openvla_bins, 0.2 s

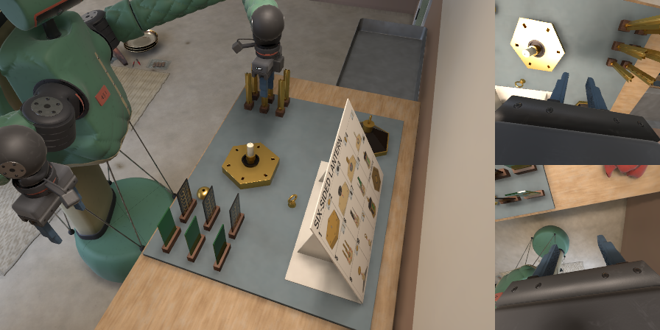R -370 116 773, 4 66 75, -30 73 -62, 72. L 58 -227 1123, 3 66 75, 42 -69 59, 33. Base. Camera 918, -3 -66 -75

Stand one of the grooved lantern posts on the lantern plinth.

128 128 128 128 128 128 168 141 100 144 129 124 124 77 128 128 128
